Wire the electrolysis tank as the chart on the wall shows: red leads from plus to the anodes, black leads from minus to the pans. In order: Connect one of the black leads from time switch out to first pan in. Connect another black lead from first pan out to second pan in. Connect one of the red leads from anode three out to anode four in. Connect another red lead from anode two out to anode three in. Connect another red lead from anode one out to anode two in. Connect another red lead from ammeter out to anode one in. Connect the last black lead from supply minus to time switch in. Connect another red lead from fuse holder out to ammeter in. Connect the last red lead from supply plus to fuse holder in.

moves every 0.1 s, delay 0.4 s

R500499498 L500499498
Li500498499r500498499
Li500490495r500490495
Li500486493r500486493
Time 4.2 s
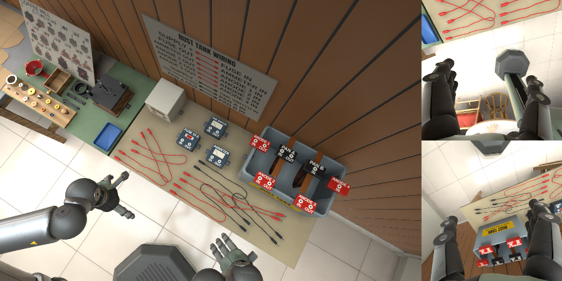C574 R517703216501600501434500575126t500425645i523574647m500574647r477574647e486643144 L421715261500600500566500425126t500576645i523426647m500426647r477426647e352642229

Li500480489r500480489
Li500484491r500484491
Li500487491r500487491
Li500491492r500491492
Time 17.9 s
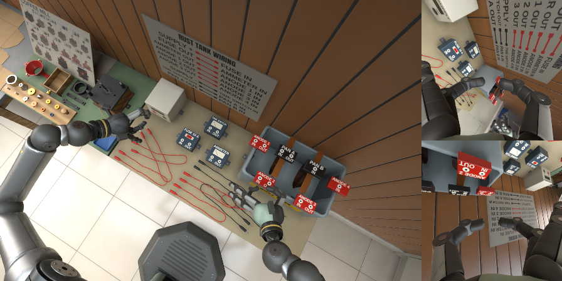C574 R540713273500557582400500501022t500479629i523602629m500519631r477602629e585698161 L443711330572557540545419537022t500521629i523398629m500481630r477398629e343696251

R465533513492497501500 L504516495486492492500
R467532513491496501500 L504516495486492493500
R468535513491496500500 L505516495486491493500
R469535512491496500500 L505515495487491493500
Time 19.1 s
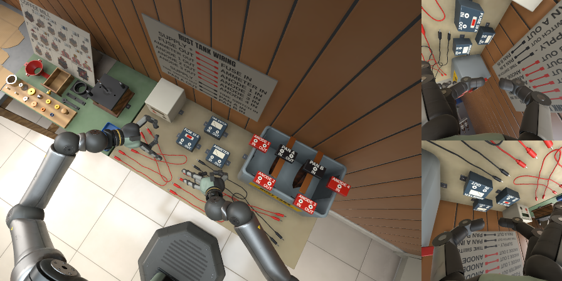C574 R496759291490580559401496489022t500479629i523602629m500519631r477602629e555716193 L448733326576556533496453588022t500521629i523398629m500481630r477398629e351712245

R479540510492496501500 L505514495487492494500
R485533507493497501500 L504512496489493496500
R491524504495498501500 L503509497492495497500
R497512501 L501503497496498498500
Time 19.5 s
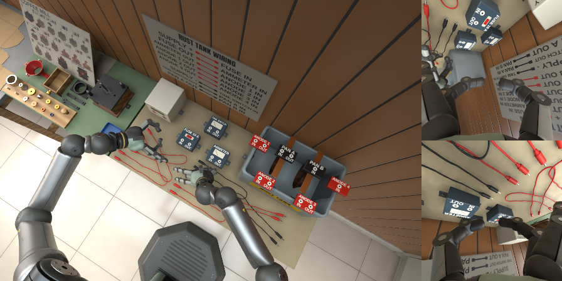C574 R485777296486588546402493484022t500479629i523602629m500519631r477602629e543717202 L450740324578555530482474595022t500521629i523398629m500481630r477398629e355717242

R500503499
hold
L501499499
R501501500
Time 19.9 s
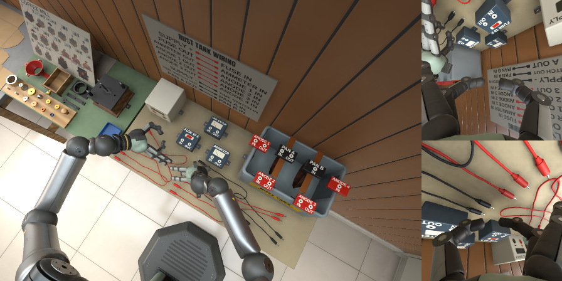C574 R481788298484591538402490481022t500479629i523602629m500519631r477602629e535716207 L451744324578555529474487596022t500521629i523398629m500481630r477398629e357720241

R503508503
R505516505500501500500
R507520506
R507521506500501500500
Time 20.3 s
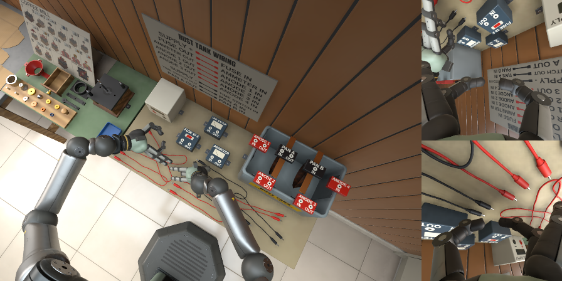C574 R481789298484591538402490481022t500479629i523602629m500519631r477602629e535716207 L451744324579555529474487596022t500521629i523398629m500481630r477398629e357720241

R504519504
R501517500
R501513498
R500508498
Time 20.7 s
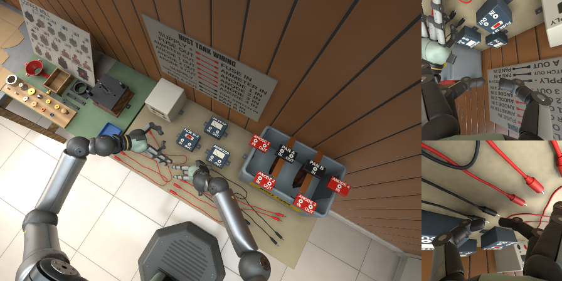C574 R483797301484591538402490482022t500479629i523602629m500519631r477602629e532716208 L451744324578555529474487596022t500521629i523398629m500481630r477398629e357720241

Rt500502501m500497500
R499507497t500503502m500495500
hold
Rm500495500
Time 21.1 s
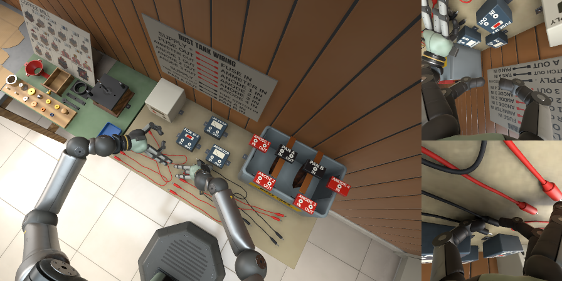C574 R484802302485591539402491483021t500480627i523602629m500519631r477602629e530716209 L451744323578555529474487596022t500521629i523398629m500481630r477398629e357719241

Rm500495500
Rt500501503m500495500
Rt500502503m500495500
Rt500500502m500496498 L500499499
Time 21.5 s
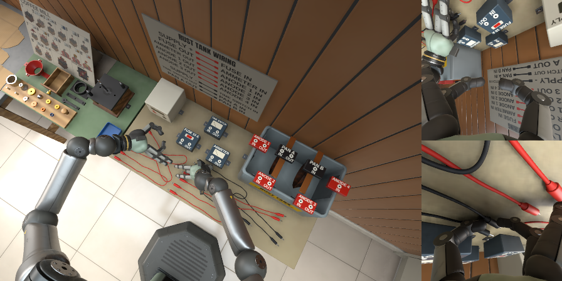C574 R484802302485591539402491483014t500483626i523602629m500515630r477602629e530716209 L451744323579555529474487596022t500521629i523398629m500481630r477398629e357720241

Rt500505499i500495504m500489493r500495504
R498506496500500501500t500510496i500494505m500483488r500494505
Ri500494505m500482488r500494505
Rt500510497i500494505m500483489r500494505
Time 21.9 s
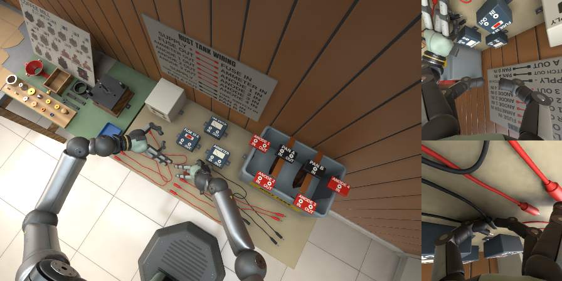C574 R484802302485591539402491483010t500483627i523602629m500511631r477602629e530716209 L451744323579555529474487596022t500521629i523398629m500481630r477398629e357720241

Ri500494505r500494505
Rt500510497i500494505m500482489r500493505
Ri500494505r500493504
R499504497t500511496i500494505m500482488r500493504 L499498497499499500500t500503500m500497500
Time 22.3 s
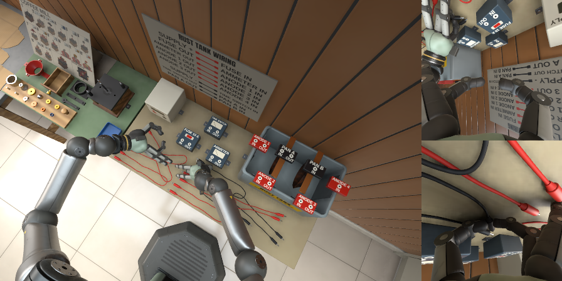C574 R484802302485591539402491483006t500485625i523599632m500509629r477596634e530716208 L451744323578555529474487596022t500521629i523398629m500481630r477398629e357720241

R499499497r500493504 L497495492497498499500t500504500m500496500
R499492497i500493505m500481487r500493504 L496492487494497498500
R500483497t500511495i500492506r500493504 L495491484489494496500
R501471497501501500500i500494504m500482487 L495491483486492495500
